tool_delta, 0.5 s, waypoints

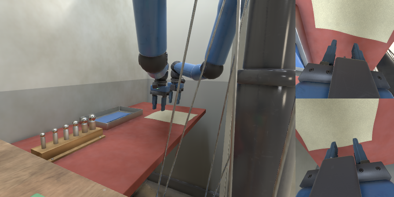R 175 206 1091, -5 100 2, -85 -5 52, 43. L 62 207 909, -4 100 2, 85 5 -53, 42. Base. Camera 1082, 0 17 99, 100 -1 0

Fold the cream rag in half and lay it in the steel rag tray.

R472475503506500501500 L529522502494501500500 B500500500
